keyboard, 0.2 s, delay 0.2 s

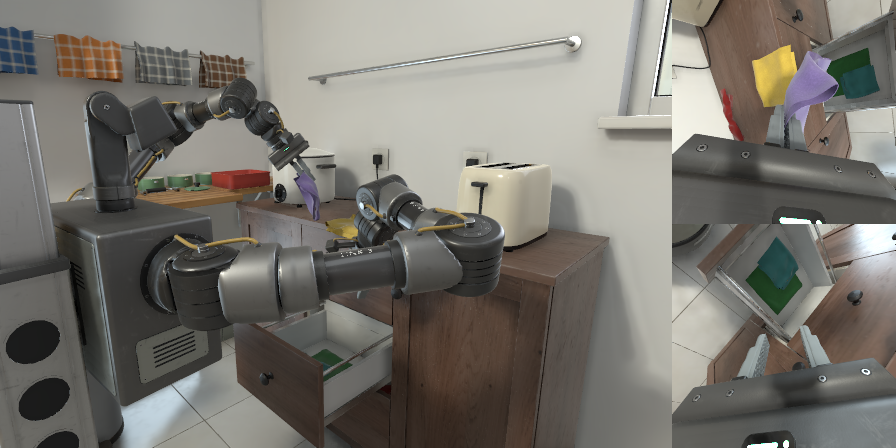R 53 369 923, -15 85 51, -24 -53 82, 44. L -76 131 1135, 59 80 11, -79 60 -14, 3. Base. Camera 1080, 0 23 97, 100 1 0

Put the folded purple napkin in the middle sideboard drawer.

L> d1 f15 s14 e7 j2 x2
